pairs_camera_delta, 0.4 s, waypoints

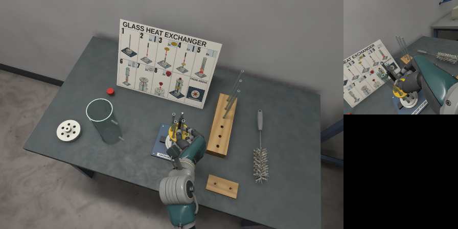R 38 54 749, -36 -45 82, 92 -34 21, 0, tips 15 35 124, 16 55 126, 6 45 64, -10 42 56, -22 41 51. Base. Camera 918, 4 -46 -89

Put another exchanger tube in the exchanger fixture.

position x=+1 y=+5 z=+8 rotation rx=+0.4 ry=-0.2 rz=+0.2 thumb thumb_x=+1 thumb_y=+10 thumb_z=-4 index index_x=+2 index_y=-11 index_z=-4 middle middle_x=+0 middle_y=+0 middle_z=+0 ring ring_x=+0 ring_y=+0 ring_z=+0 little little_x=+0 little_y=+0 little_z=+0
